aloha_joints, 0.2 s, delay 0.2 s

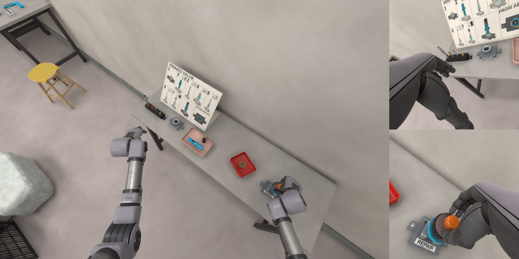R joints -19 17 86 -19 -45 63, 331 -450 134, -1 -1 -100, 73 -69 0, 36, tips 15 21 124, 23 72 125, 5 72 125, -11 40 66, -27 38 59. L joints 15 -1 76 -1 -54 0, 571 262 217, 0 0 -100, -100 0 0, 96, tips 15 12 123, 26 -105 124, 5 -106 125, -16 -106 122, -40 -102 103. Torso joints 741. Base. Camera 223 -2 1033, 45 -2 -89, -4 -100 0
[0.259, -0.019, 1.324, -0.021, -0.938, 0.006, 1.00, 0.015, 0.012, 0.123, 0.026, -0.105, 0.124, 0.005, -0.106, 0.125, -0.016, -0.106, 0.122, -0.040, -0.102, 0.103, -0.333, 0.291, 1.507, -0.325, -0.782, 1.097, 0.37, 0.015, 0.021, 0.124, 0.023, 0.072, 0.125, 0.005, 0.072, 0.125, -0.011, 0.040, 0.066, -0.027, 0.038, 0.059, 0.741, 0.000, 0.000, 0.000]

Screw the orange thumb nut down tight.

[0.258, -0.020, 1.324, -0.022, -0.937, 0.006, 1.00, 0.015, 0.012, 0.123, 0.026, -0.105, 0.124, 0.005, -0.106, 0.125, -0.016, -0.106, 0.122, -0.040, -0.102, 0.103, -0.398, 0.495, 1.573, 0.479, -0.528, 0.024, 0.37, 0.015, 0.021, 0.124, 0.022, 0.071, 0.125, 0.005, 0.072, 0.125, -0.011, 0.040, 0.065, -0.027, 0.038, 0.059, 0.741, 0.000, 0.000, 0.000]
